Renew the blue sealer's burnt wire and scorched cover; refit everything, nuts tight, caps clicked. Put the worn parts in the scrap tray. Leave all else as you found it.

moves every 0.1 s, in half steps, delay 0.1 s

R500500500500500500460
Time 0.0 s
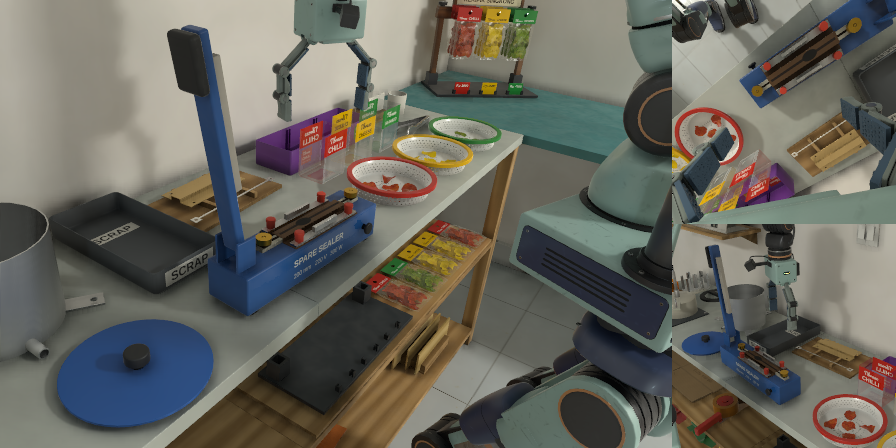C529 R499572471500600500419500442138e574466443

R512500505500500500460
R529500512500500500460
R555500521500500500460
R580500530500500500460
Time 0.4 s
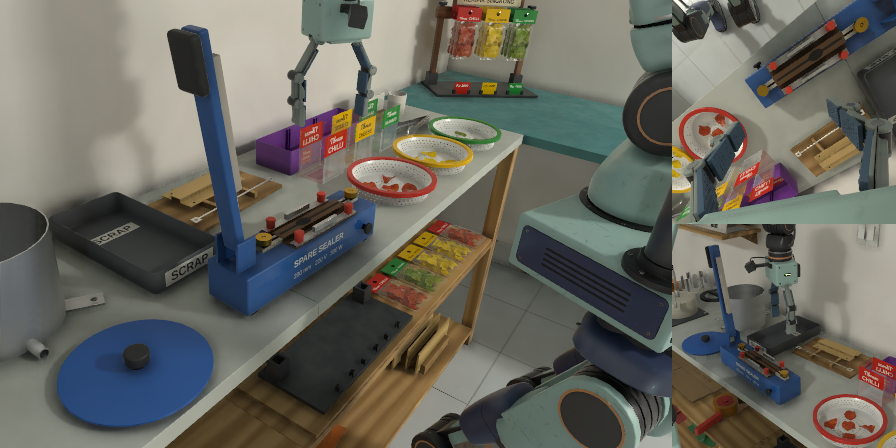C529 R503572473500600500419500442105e576465443

R595498536500500500460
R600498539500500500460
R600500539500500500460
R600500539499500498474
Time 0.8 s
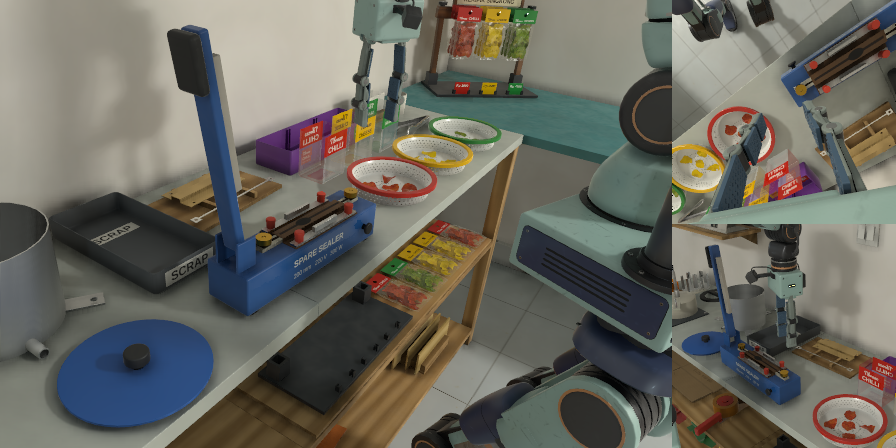C529 R524572481499600500419500442047e588460440

R600500539
R598502539
R593500536
R588500534
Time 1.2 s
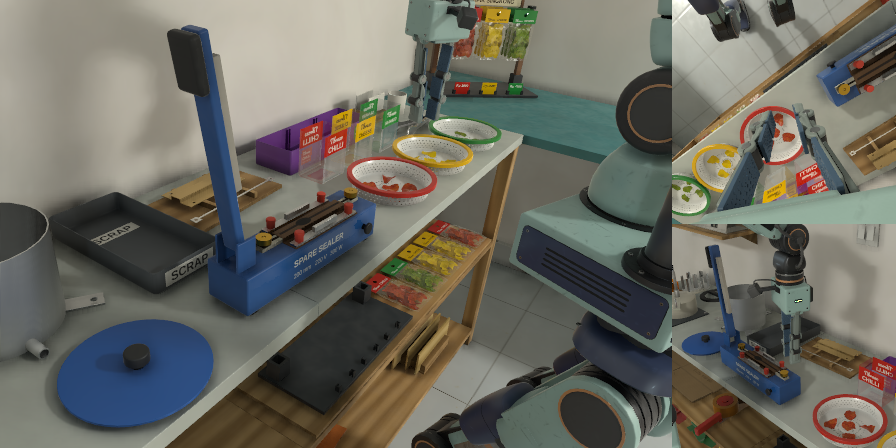C529 R546572490500600500419500442028e598458436

R571500526
R550500518
R524500511
R507500504
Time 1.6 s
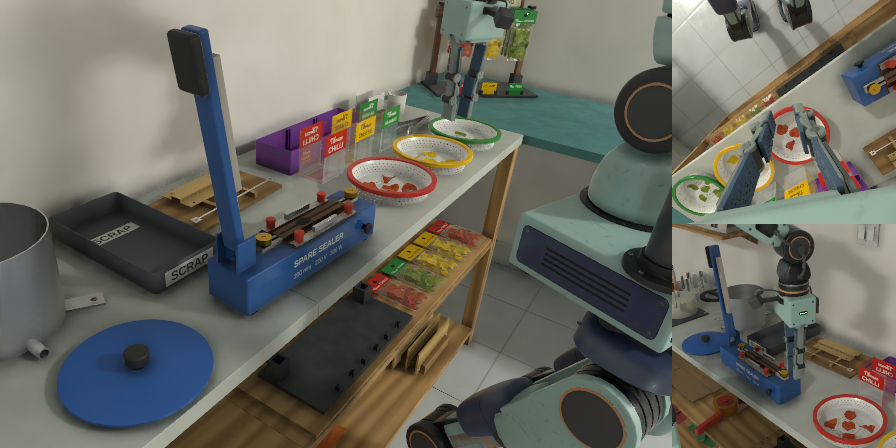C529 R559572495500600500419500442028e603457434

hold
hold
B500501501
B503505511
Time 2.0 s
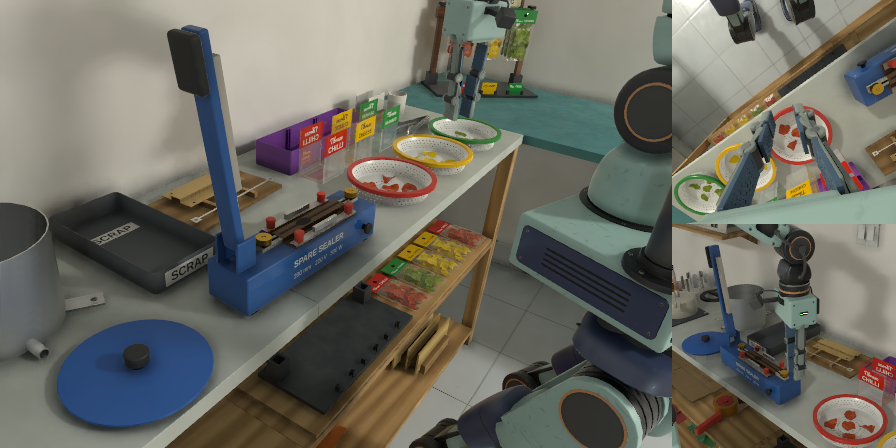C529 R560572495500600500419500442028e603457434

B506512526
B510519543
B513525556
B514529563
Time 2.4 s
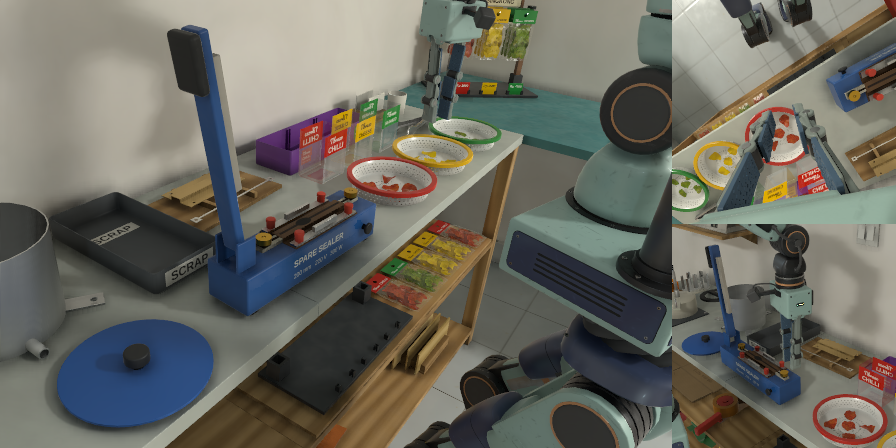C529 R546572488500600500425500434028e597457432

B514530565
B514529564
R502500500 B512525556
B509519543
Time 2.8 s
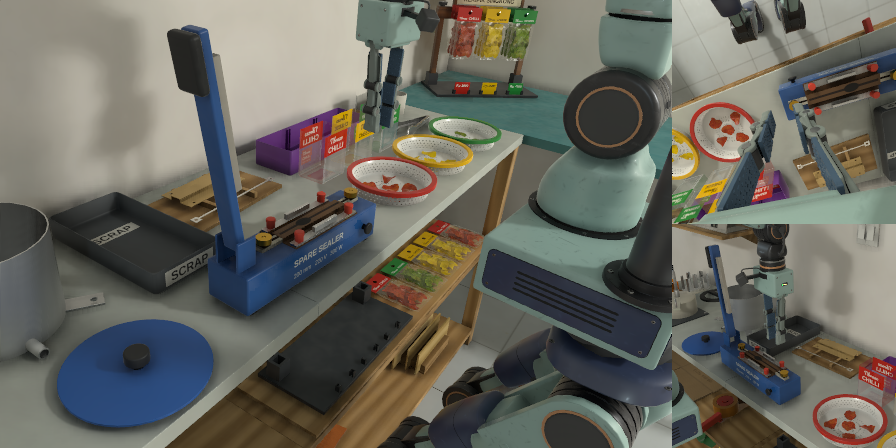C529 R519572471501600500439501421028e580457425

B506512527
hold
hold
hold
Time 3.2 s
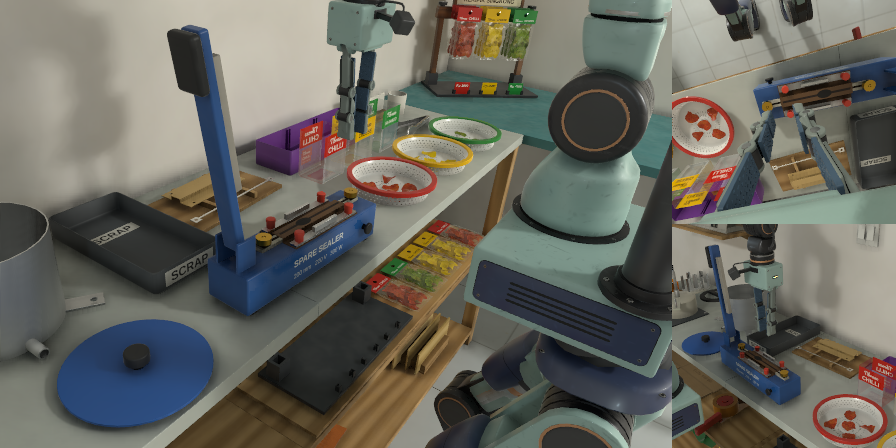C529 R511572463501600500445501417028e573457421

hold
hold
E497500
E479501
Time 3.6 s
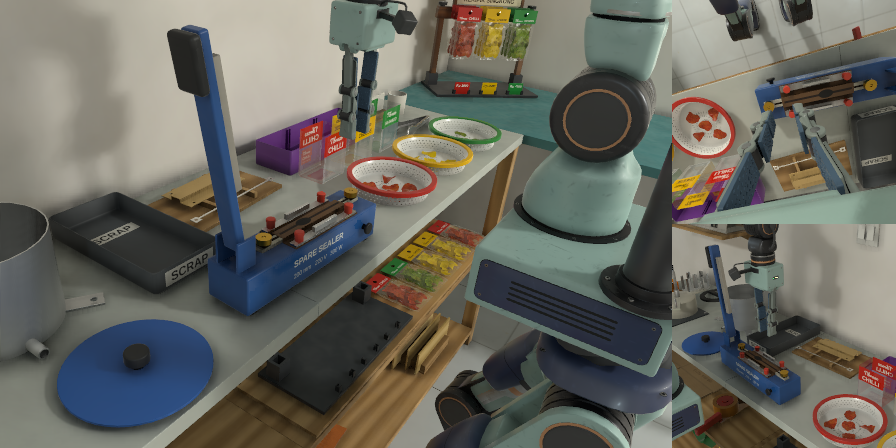C529 R511572464500600500444500417028e574457421

E448501
E415502
E395503
E394503
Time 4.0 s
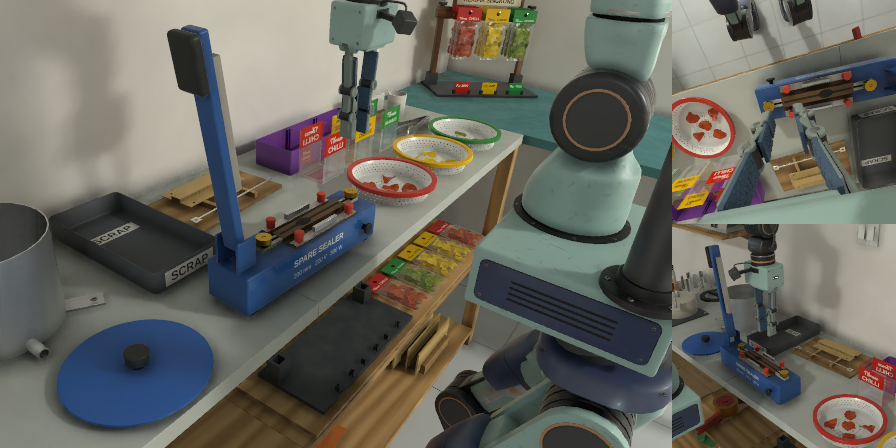C529 R511572464500600500444500417028e574457421

E413502
E446501
hold
hold
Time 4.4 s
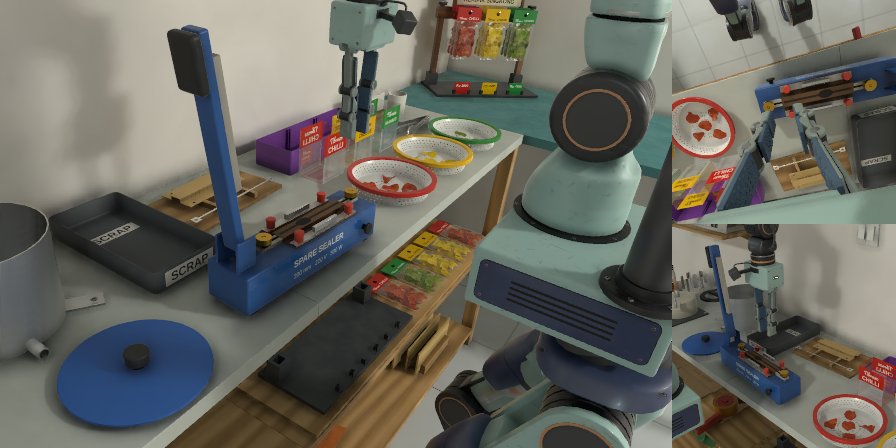C529 R511572464500600500444500417028e574457421

hold
hold
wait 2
R493512504
R485528509500502500500
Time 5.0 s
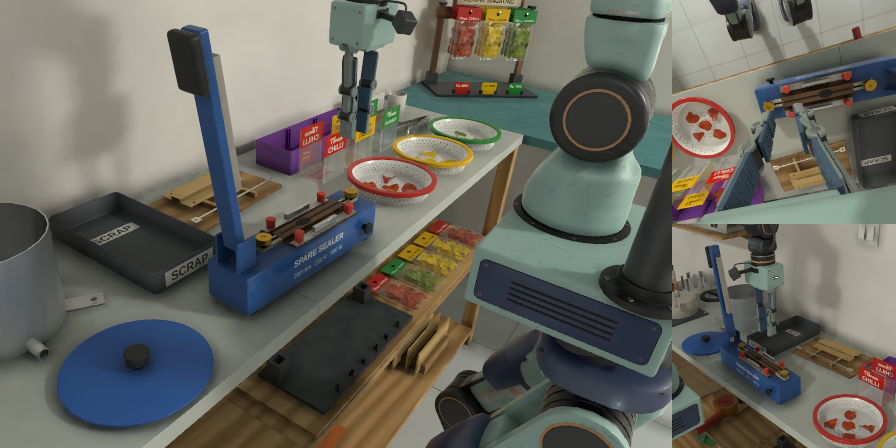C529 R511572464500600500444500417028e574457421

R472546515500504500500
R463560520500506500500
R461562521501506502500
R468556520501504502500
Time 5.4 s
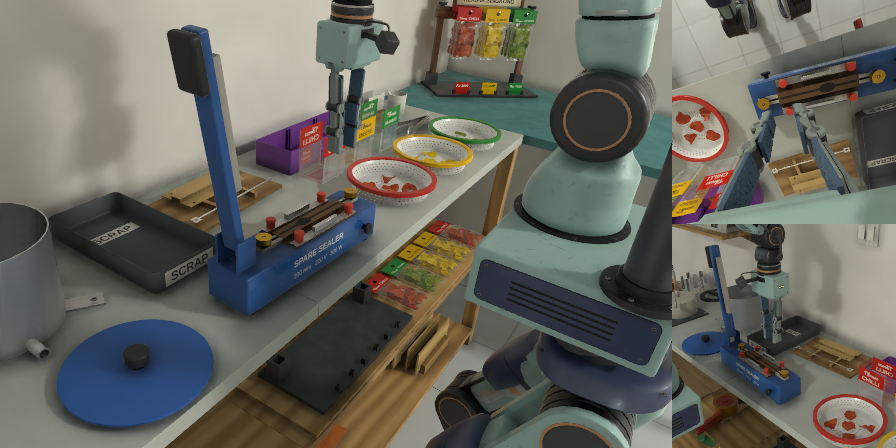C529 R507580466501600500443500418028e564459427

R476538515501502502500
R485524509501502502500
R493510504
hold
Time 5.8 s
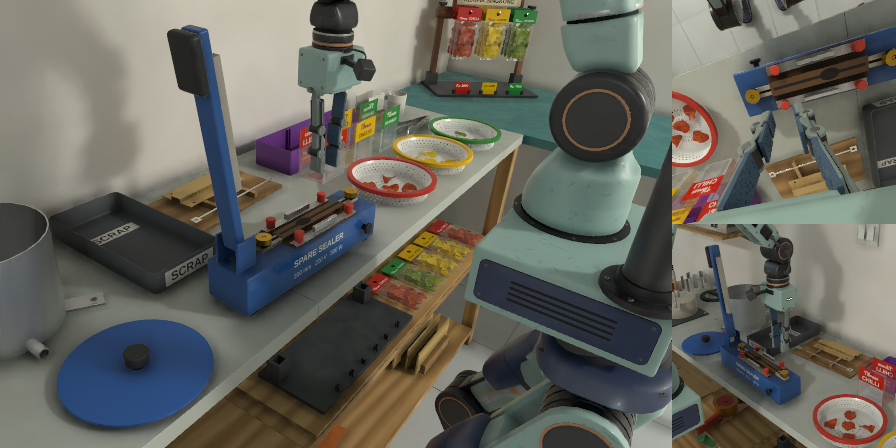C529 R500591470501600500440500420028e555463433

R500500500500500500500
hold
R500502500
R500514500
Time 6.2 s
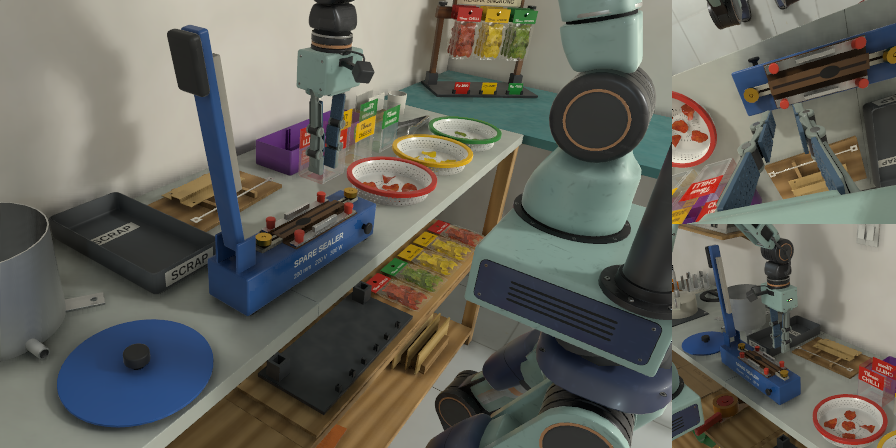C529 R500591470500600500440500420028e554463433

R499530498
R499550498
R500560500500498500500
R500554500
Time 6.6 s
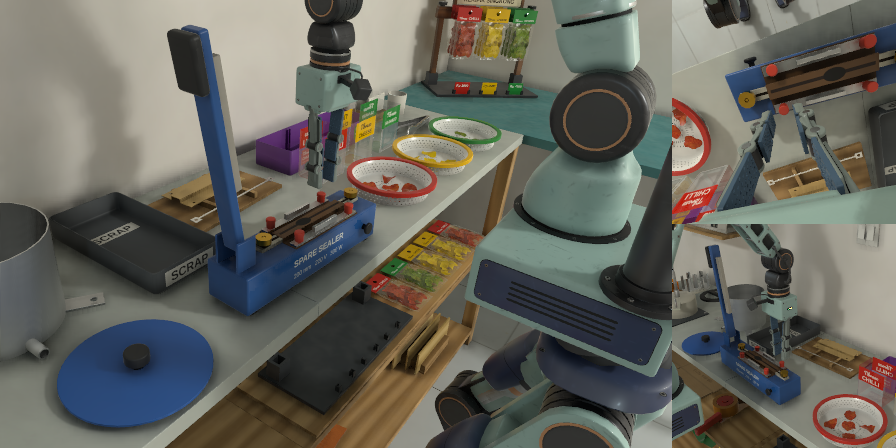C529 R500598470500600500440500420028e551465435

R500538500
R500522500
R500510500
hold
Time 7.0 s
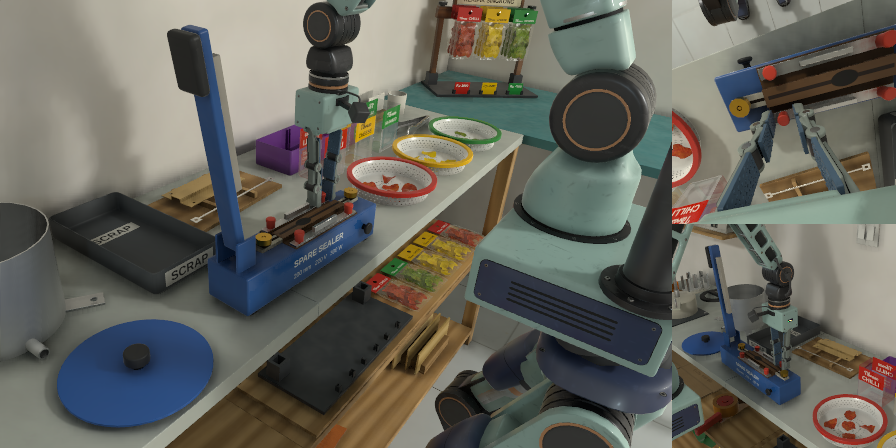C529 R500607470500600500441500419028e545468439

hold
hold
R501504502500500500480
hold
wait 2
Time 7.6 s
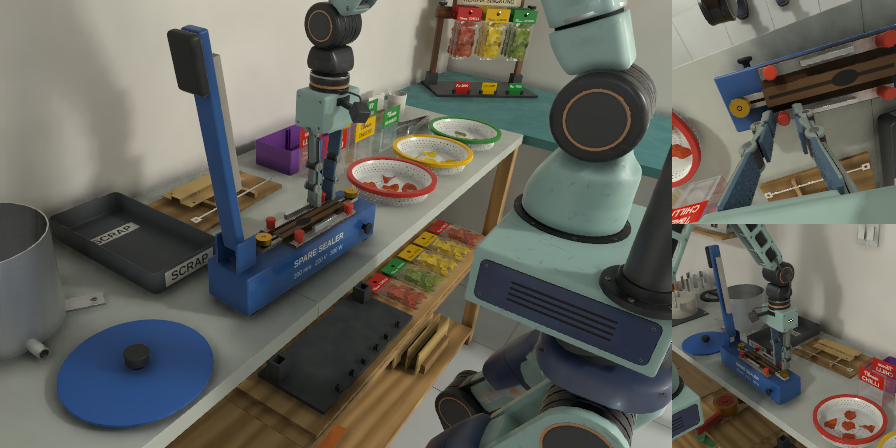C529 R500607470500600500441500419023e545468439

R500502500
hold
hold
hold
R500502500504500495500
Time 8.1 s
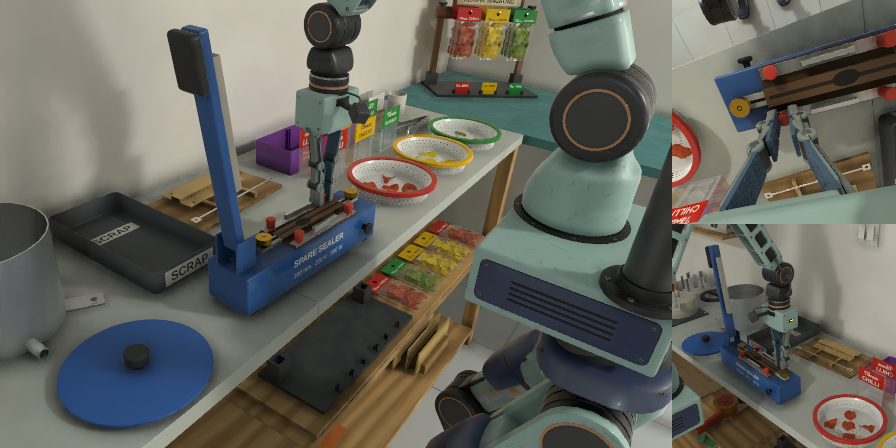C529 R500607470500600500441500419014e545468439

R499500498509500492500
hold
hold
hold
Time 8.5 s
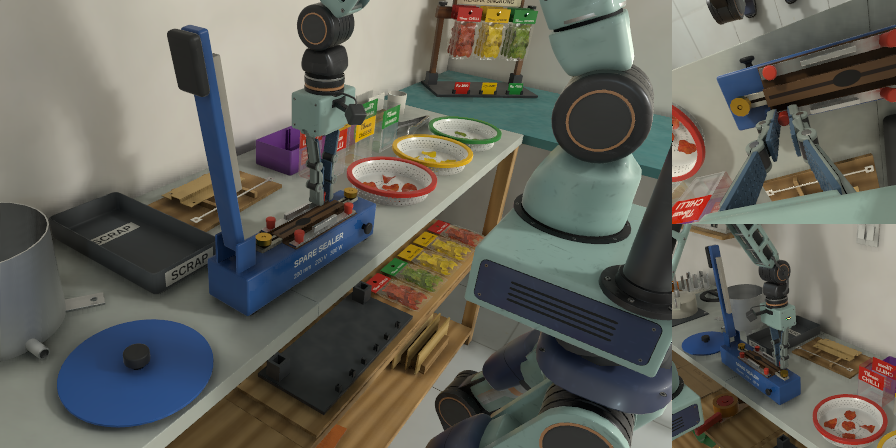C529 R500607470503600504441505419014e543468436

R501500502495500503500
R501494502492500507500
R499476503494500506500
R493462504
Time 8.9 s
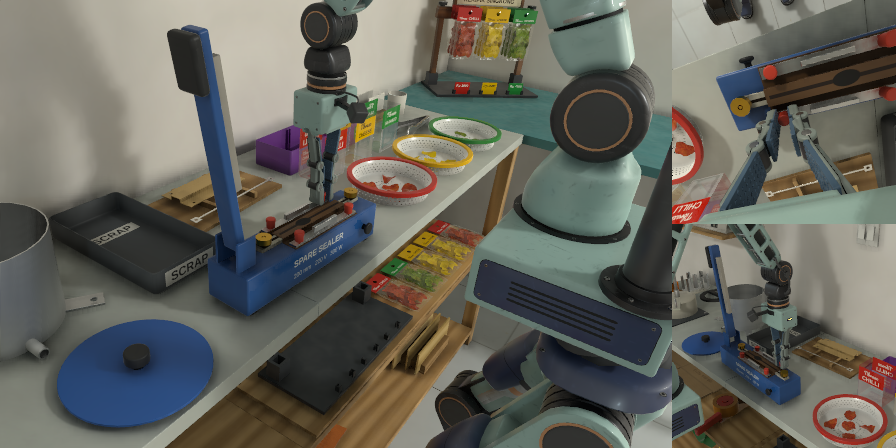C529 R500606470501600501441502419014e545468438

R476468515
R463488527
R459528532
R461564528
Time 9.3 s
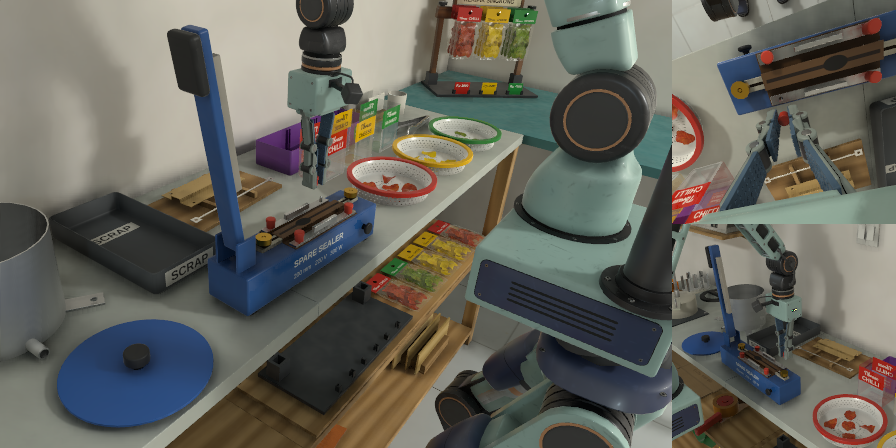C529 R495600473500600500441500419014e546468438

R475590517
R491598508
R498582501
R502558499
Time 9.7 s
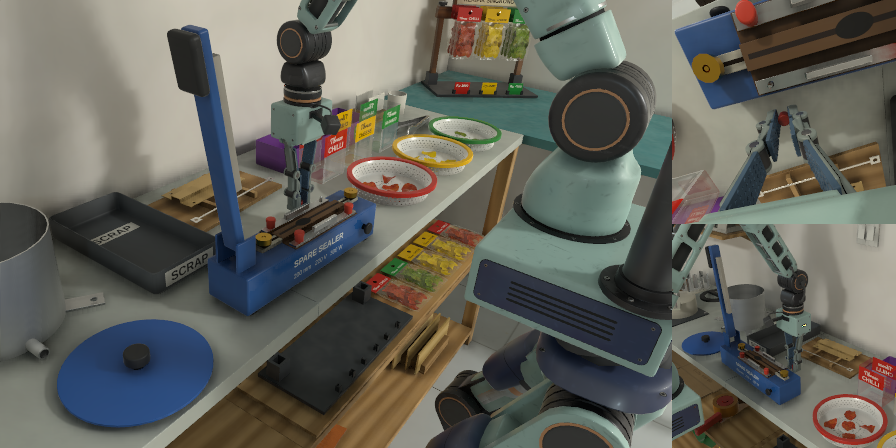C529 R489618477501600500441500419014e534478446

R502530499
R500512500500500500514
R500502500
hold
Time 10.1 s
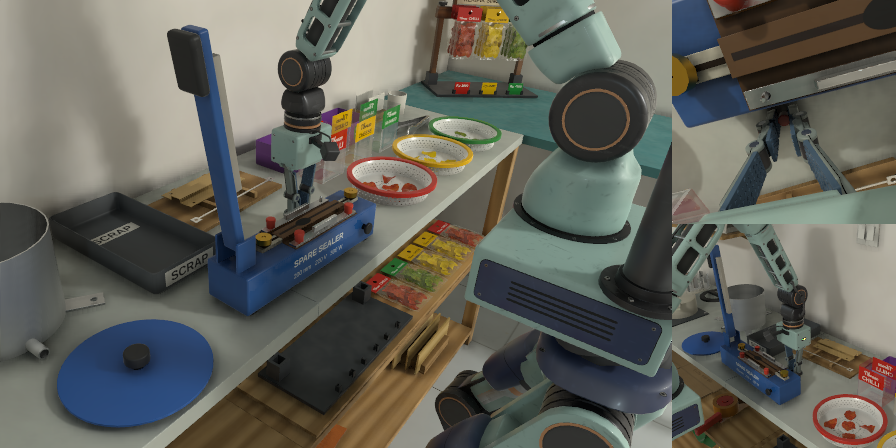C529 R489626477500600500441500419015e530483449

hold
hold
hold
R500482500
R500458500
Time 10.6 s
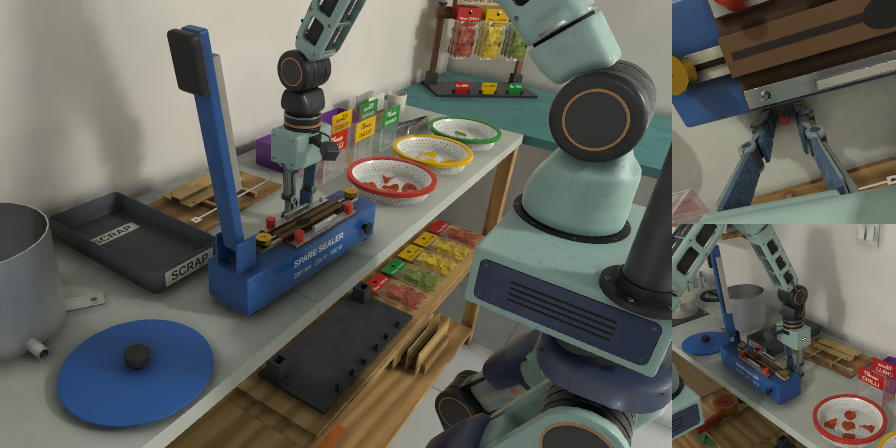C529 R490626477500600500441500419028e530483449

R500428500
R502410499
R511406491
R525414480
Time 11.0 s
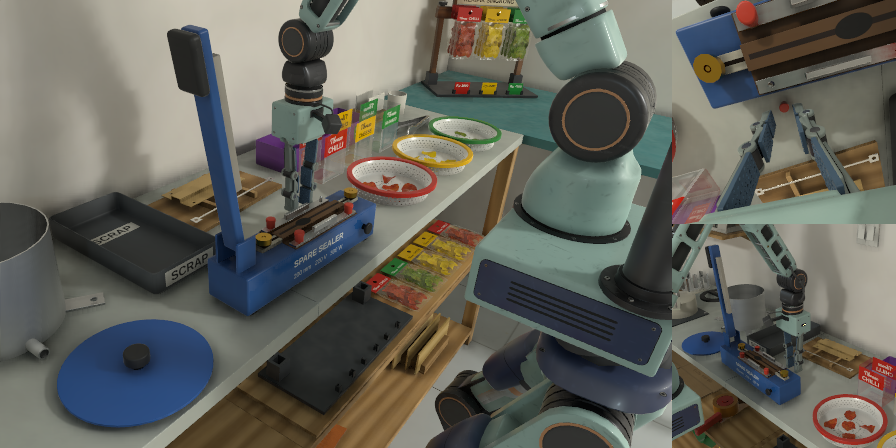C529 R490612477500600500441500419028e537475444

R546438465
R567468452
R574488445
R569496448
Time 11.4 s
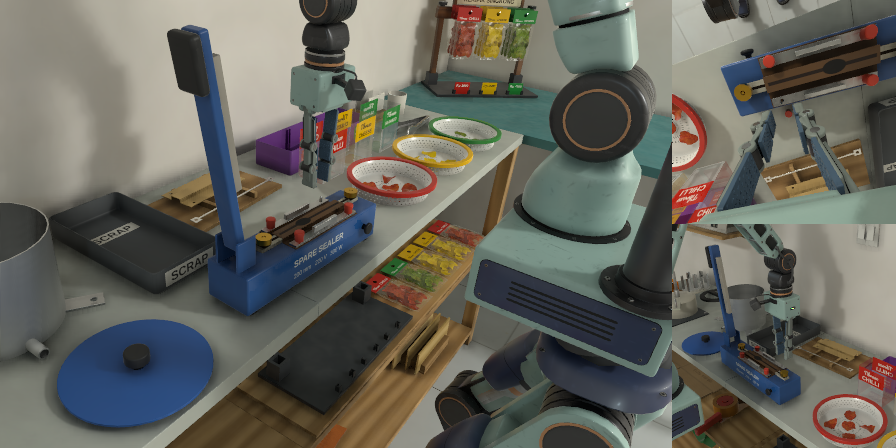C529 R499598470500600500441500419028e551465435

R553500461
R532502476
R514502489
hold
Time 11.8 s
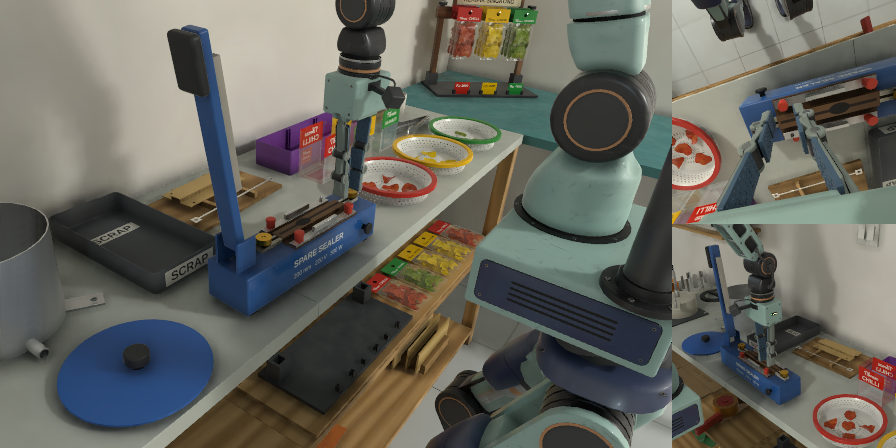C529 R511597461500600501441500419028e559461429

hold
hold
R501518502
R501534502
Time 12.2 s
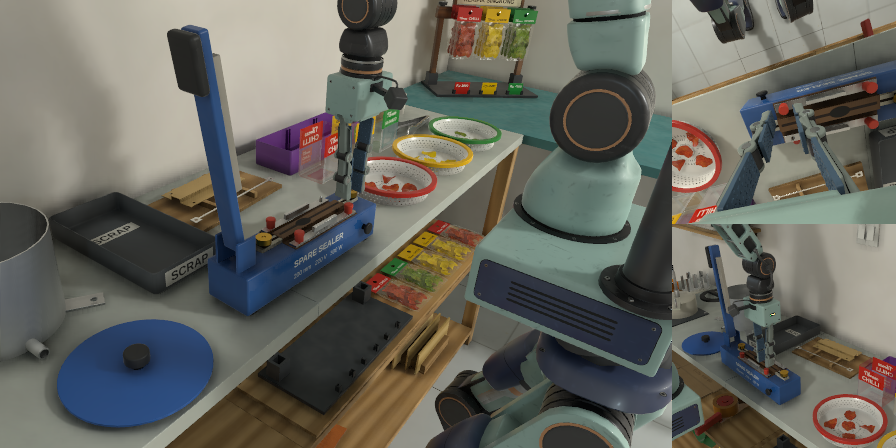C529 R512598461500600500441500419028e559461429

R500542500
R498538501
R500526500
R500510500
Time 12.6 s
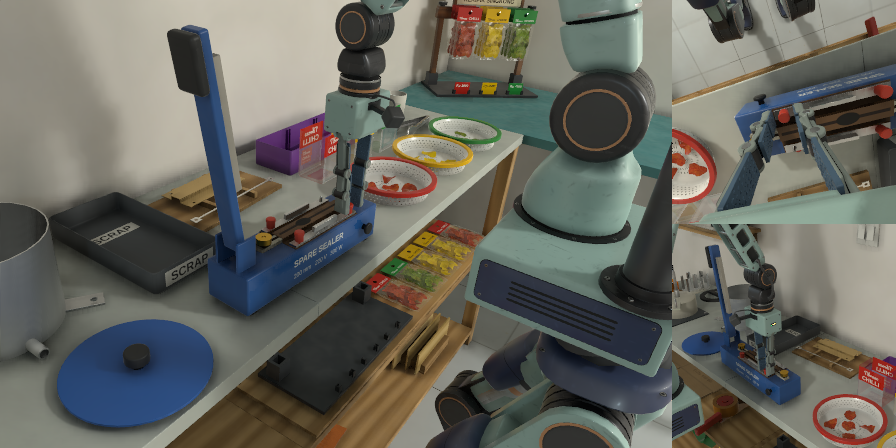C529 R512606461500600500441500419028e553463433

R500504500
hold
hold
R500504500500502500480
hold
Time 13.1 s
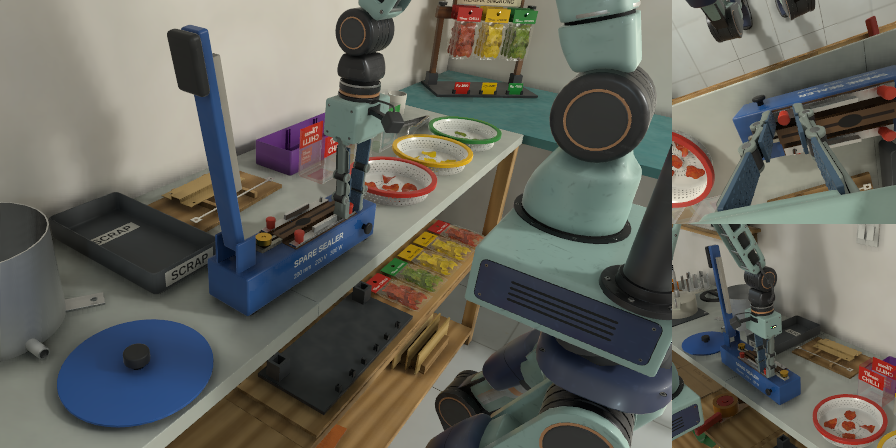C529 R512607461500600500441500419028e553464434

hold
hold
hold
hold
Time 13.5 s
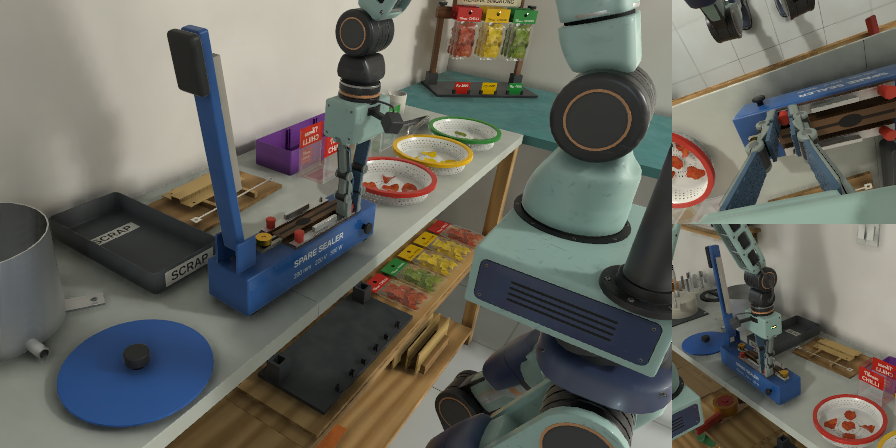C529 R512607461500600500440500420014e553464434

hold
hold
R500502500504500495500
R500500500509500492500
hold
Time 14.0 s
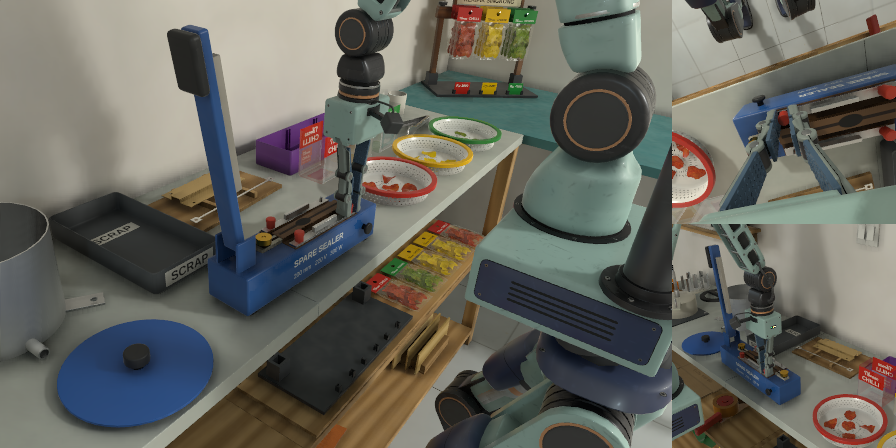C529 R512607461501600501440502420014e552464433

hold
hold
R500500500495500503500
R500494500492500507500
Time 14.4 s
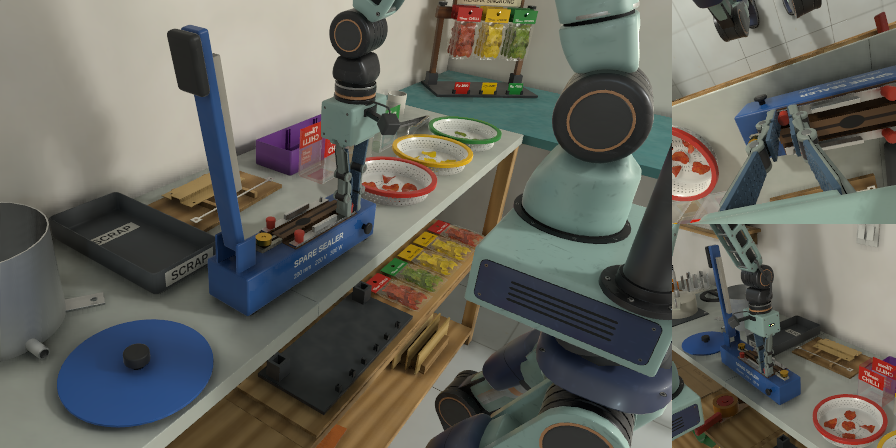C529 R512607461503600504440505420014e551464432

R501480502494500506500
R499468505
R490468522
R480476545
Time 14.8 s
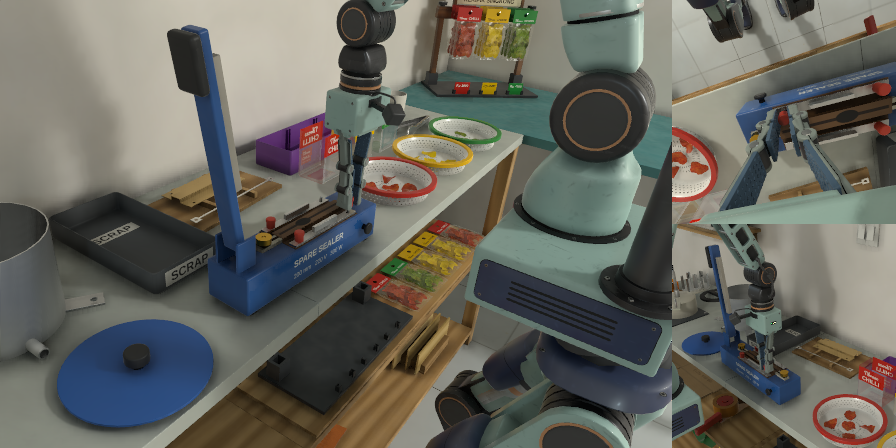C529 R512603462500600500440500420014e556462432

R471486567
R464498583
R462512588
R464524583
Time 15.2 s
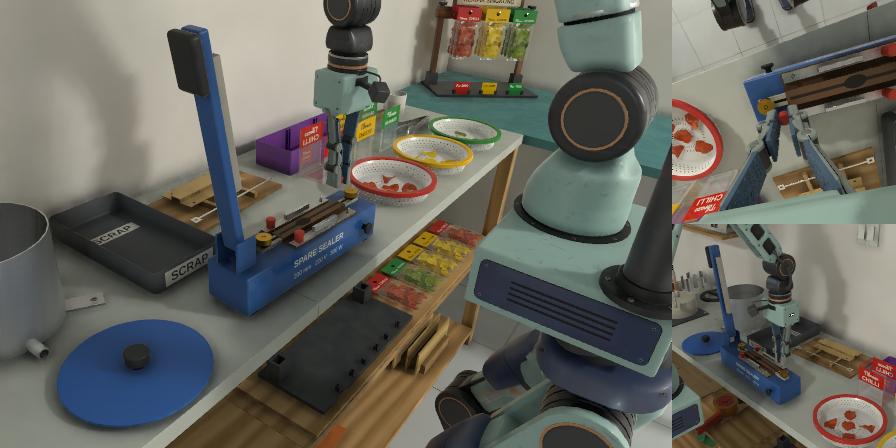C529 R507599472500600500440500420014e552465437

R471548564
R483572541
R491586520
R497586507
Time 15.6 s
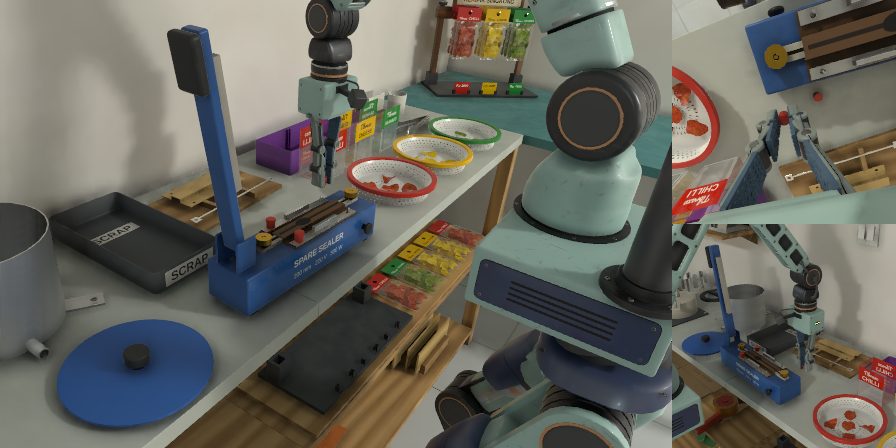C529 R499610489501600499440500420014e542474449

R500570500
R501548497
R501526497
R500510500500500500514
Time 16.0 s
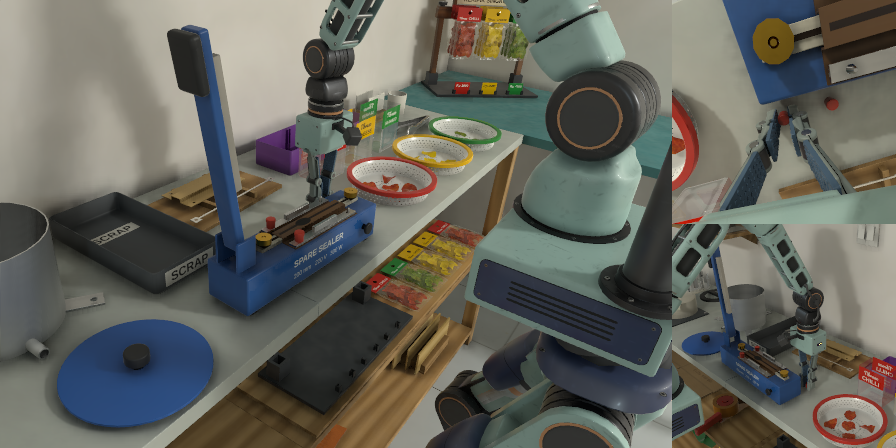C529 R499625490500600500440500420014e535482456

R500502500
hold
hold
hold
